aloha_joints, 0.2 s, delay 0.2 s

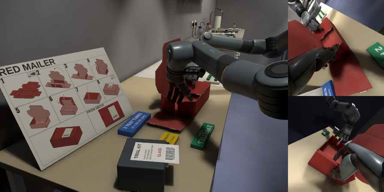R joints 30 49 -25 93 101 -72 -62, 560 -165 63, 1 26 -97, 7 96 26, 20, tips 17 21 123, 25 67 124, 6 46 74, -13 43 61. L joints 44 49 -49 105 70 -70 -36, 572 118 63, 17 24 -96, -9 97 23, 0, tips 66 -95 79, 27 -81 105, 6 -84 111, -16 -79 106. Torso joints 688. Base. Camera 353 868 404, 39 -85 -36, -91 -41 -1
[0.770, 0.859, -0.848, 1.825, 1.220, -1.216, -0.627, 0.00, 0.066, -0.095, 0.079, 0.027, -0.081, 0.105, 0.006, -0.084, 0.111, -0.016, -0.079, 0.106, 0.522, 0.847, -0.445, 1.615, 1.768, -1.260, -1.079, 0.20, 0.017, 0.021, 0.123, 0.025, 0.067, 0.124, 0.006, 0.046, 0.074, -0.013, 0.043, 0.061, 0.688, 0.000, 0.000, 0.000]

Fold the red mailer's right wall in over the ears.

[0.772, 0.850, -0.870, 1.814, 1.197, -1.220, -0.628, 0.00, 0.069, -0.093, 0.080, 0.027, -0.083, 0.106, 0.005, -0.085, 0.111, -0.016, -0.079, 0.106, 0.591, 0.919, -0.471, 1.740, 1.723, -1.272, -0.879, 0.24, 0.017, 0.020, 0.123, 0.026, 0.075, 0.125, 0.006, 0.043, 0.075, -0.013, 0.040, 0.066, 0.688, 0.000, 0.000, 0.001]
